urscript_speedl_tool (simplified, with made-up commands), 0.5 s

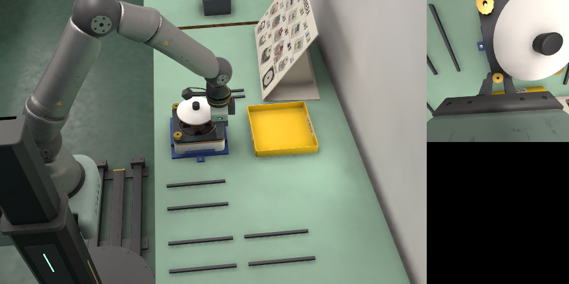R -9 1030 988, 1 100 0, -3 0 100, 22. Base. Camera 1912, -2 74 68, 100 3 0

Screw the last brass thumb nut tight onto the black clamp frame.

speedl(in_tool([0.000, 0.000, 0.000, 0.01, -0.01, 2.06]), a=5)
rq_move(254)
set_base([0.000, 0.000, 0.000])
